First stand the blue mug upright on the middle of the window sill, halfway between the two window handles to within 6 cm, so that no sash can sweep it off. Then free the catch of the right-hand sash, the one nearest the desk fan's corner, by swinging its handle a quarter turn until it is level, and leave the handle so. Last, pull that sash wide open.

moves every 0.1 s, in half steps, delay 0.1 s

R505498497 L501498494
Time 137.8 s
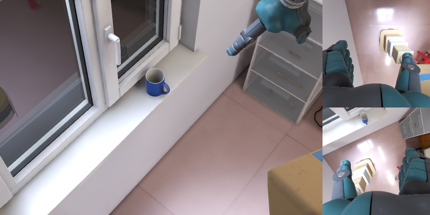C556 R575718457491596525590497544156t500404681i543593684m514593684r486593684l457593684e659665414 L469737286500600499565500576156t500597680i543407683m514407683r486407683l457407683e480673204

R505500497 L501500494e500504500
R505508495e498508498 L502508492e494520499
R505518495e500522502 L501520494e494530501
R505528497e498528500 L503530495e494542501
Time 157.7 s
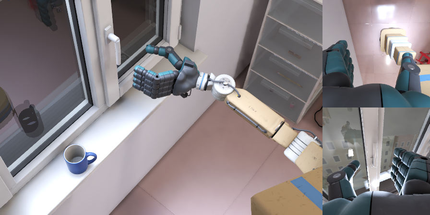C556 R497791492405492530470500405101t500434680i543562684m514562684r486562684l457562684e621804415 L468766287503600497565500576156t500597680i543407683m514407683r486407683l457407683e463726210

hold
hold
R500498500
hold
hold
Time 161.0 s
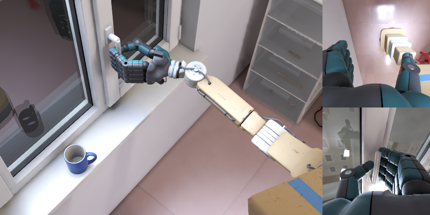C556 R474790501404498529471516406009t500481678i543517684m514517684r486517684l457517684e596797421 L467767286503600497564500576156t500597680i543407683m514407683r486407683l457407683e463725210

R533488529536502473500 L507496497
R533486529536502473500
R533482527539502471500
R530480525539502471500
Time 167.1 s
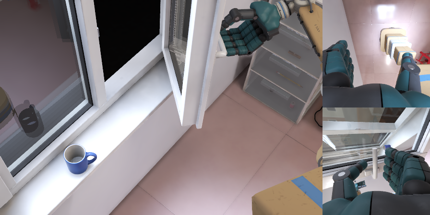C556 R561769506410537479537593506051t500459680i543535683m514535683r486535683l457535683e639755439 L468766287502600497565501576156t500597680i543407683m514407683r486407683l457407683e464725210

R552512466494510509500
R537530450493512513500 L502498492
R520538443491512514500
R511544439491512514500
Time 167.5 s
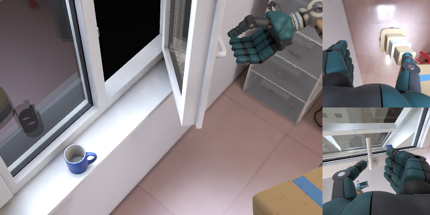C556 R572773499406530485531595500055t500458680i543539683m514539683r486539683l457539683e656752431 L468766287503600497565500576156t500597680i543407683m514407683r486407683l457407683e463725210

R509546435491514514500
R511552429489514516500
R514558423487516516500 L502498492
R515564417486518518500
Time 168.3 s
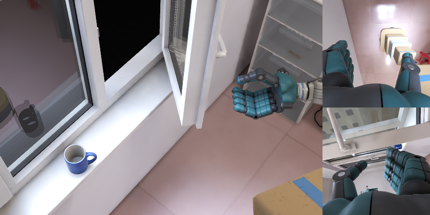C556 R575800468400503507502598478055t500458680i543539683m514539683r486539683l457539683e682751409 L468766286502600497565501576156t500597680i543407683m514407683r486407683l457407683e463726210

R449558432484522517500
R424544452487520514500
R404534468488516510500
R396526481488516508500
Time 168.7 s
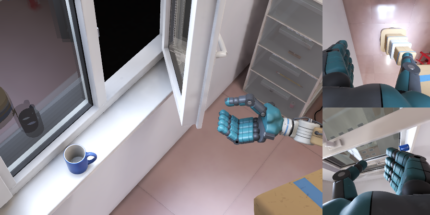C556 R565812457403492523485594470055t500458680i543539683m514539683r486539683l457539683e683780390 L468766286502600497565501576156t500597680i543407683m514407683r486407683l457407683e462727211

R395522486490516508500
R397520487490514508500
R397522487489514506500
R398522489489514506500
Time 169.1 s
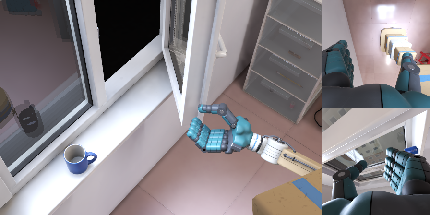C556 R539818453409485538471589465055t500458680i543539683m514539683r486539683l457539683e663808376 L468766286502600497565501576156t500597680i543407683m514407683r486407683l457407683e462727211

R399522493488514508500
R400522500488514508500
R407518517491512506500
R424512543
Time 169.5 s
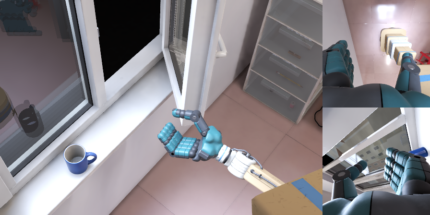C556 R517823452415482550460584463055t500458680i543539683m514539683r486539683l457539683e637823364 L467766286502600497565500576156t500597680i543407683m514407683r486407683l457407683e463726210

R452508564496502499500
R488504569
R516500561500502498500
R536496544
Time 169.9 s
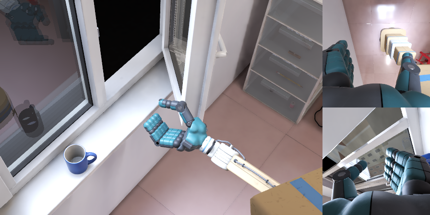C556 R508825465417482552458582462055t500458680i543539683m514539683r486539683l457539683e624824373 L467766286503600497565500576156t500597680i543407683m514407683r486407683l457407683e463726210

R547496530500504498500
R554498525500506498500
R560498525502508500500
R568498524502508500500
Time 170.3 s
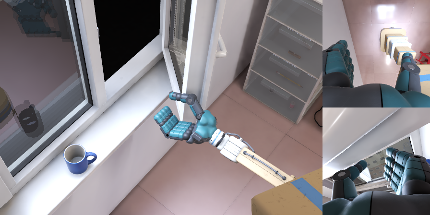C556 R518825472418482554458583464054t500459680i543539683m514539683r486539683l457539683e631822379 L468766286503600497565500576156t500597680i543407683m514407683r486407683l457407683e463726210

R578500528500508500500t500498501
R583502533498508500500t500496501 L506496501
R580502539496508499500t500495501
R578502539498508500500t500495501
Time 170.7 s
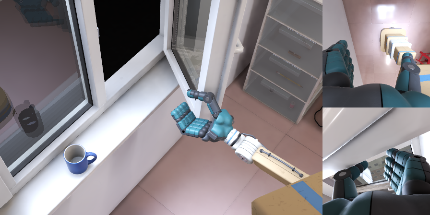C556 R535825475422482560457585469052t500461680i543539683m514539683r486539683l457539683e642818379 L468766285503600498564500576156t500597680i543407683m514407683r486407683l457407683e462727211

R573498533500506500500t500495501
R567496524500506500500t500498500
R557494520500508502500t500500501 L504496493
R549496518500508500500t500501500
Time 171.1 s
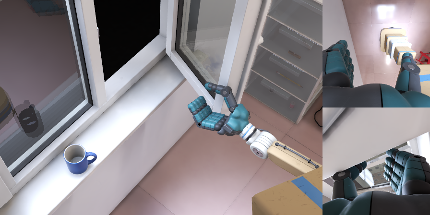C556 R550825483425483564456585471056t500457681i543539683m514539683r486539683l457539683e653813382 L468766286503600497565500576156t500597680i543407683m514407683r486407683l457407683e463725210

R541498519502506500500 L501498496
R535498517502506500500
R531498517t500501499
R528496514500504500500
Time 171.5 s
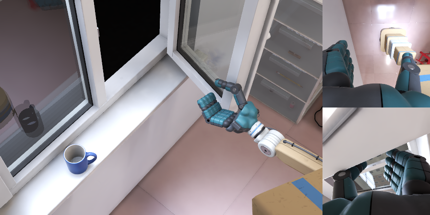C556 R557825486428483567455585474055t500458681i543539683m514539683r486539683l457539683e658809383 L468766286503600497565500576156t500597680i543407683m514407683r486407683l457407683e463726210

R521498508
hold
hold
hold
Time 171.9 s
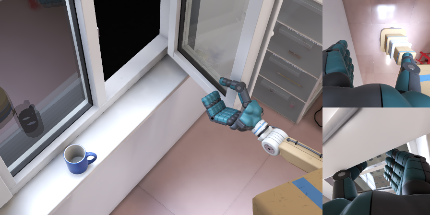C556 R561825488429483568455585474054t500459680i543539683m514539683r486539683l457539683e660808384 L468766286503600497565500576156t500597680i543407683m514407683r486407683l457407683e463726210

R502496500
R500496498t500497500i500502500m500502500r500502500l500502500
R495494483t500491500i500508500m500508500r500508500l500508500
R487492463t500485500i500513500m500513500r500513500l500513500
R478492438t500482500i500517500m500517500r500517500l500517500
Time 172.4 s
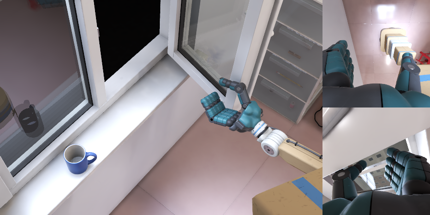C556 R560825487429483568455585474058t500457680i543541683m514541683r486541683l457541683e660808383 L468766286503600497565500576156t500597680i543407683m514407683r486407683l457407683e463726211

R470488420t500480500i500519500m500519500r500519500l500519500
R465488413t500482500i500516500m500516500r500516500l500516500
R464486415i500511500m500511500r500511500l500511500
R473488433
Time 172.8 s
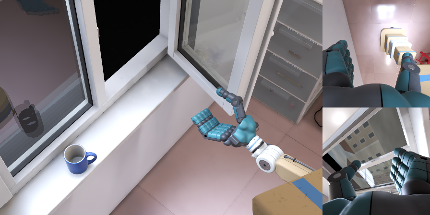C556 R553823469429483569455585474100t500436680i543563684m514563684r486563684l457563684e659812370 L468766286503600497565501576156t500597680i543407683m514407683r486407683l457407683e462727211

R483492454502498500500
R491494476
hold
hold
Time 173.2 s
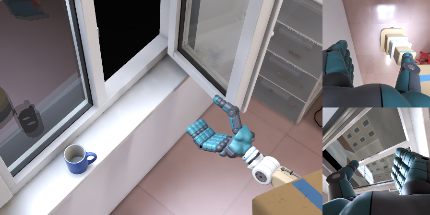C556 R549822460430482569454585475108t500431680i543566684m514566684r486566684l457566684e655816360 L467766286503600497565500576156t500597680i543407683m514407683r486407683l457407683e462727211

hold
hold
hold
hold
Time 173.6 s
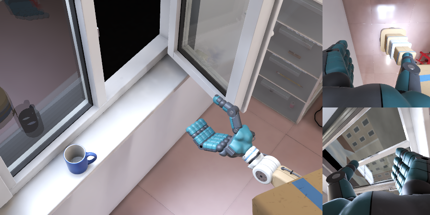C556 R549822460429482568455585475109t500431680i543566684m514566684r486566684l457566684e656816360 L468766286503600497565500576156t500597680i543407683m514407683r486407683l457407683e462727211

hold
hold
hold
hold
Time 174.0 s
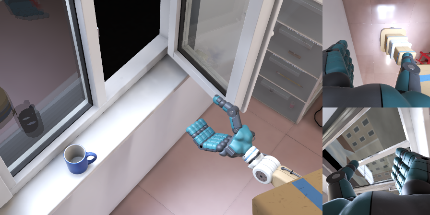C556 R549822460429482568455585475109t500431680i543566684m514566684r486566684l457566684e656816360 L468766286503600497565500576156t500597680i543407683m514407683r486407683l457407683e462727211

hold
hold
hold
hold
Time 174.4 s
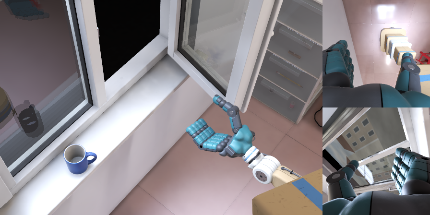C556 R549822460429482568455585475109t500431680i543566684m514566684r486566684l457566684e656816360 L468766286503600497565500576156t500597680i543407683m514407683r486407683l457407683e462727211

done
